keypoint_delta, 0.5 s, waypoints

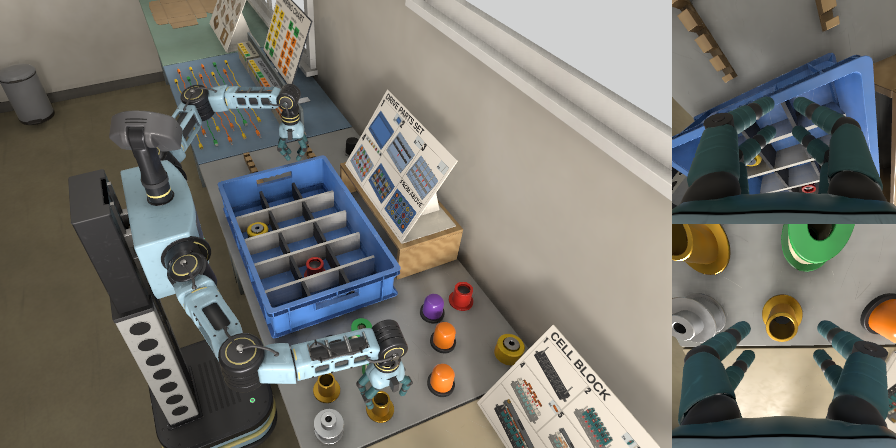R 99 1145 600, 0 100 0, 92 0 38, 69, tips 18 -43 132, 19 43 131, -19 43 131, -19 -43 131. L -162 1051 1442, 0 100 0, 100 0 -4, 19, tips 19 17 131, 19 -18 131, -19 -17 131, -19 18 131. Base. Camera 1241, -1 69 72, 100 1 0

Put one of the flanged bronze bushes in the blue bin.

R496538500526500511473500489t500515498i500481498m500481498r500519498 L500500500
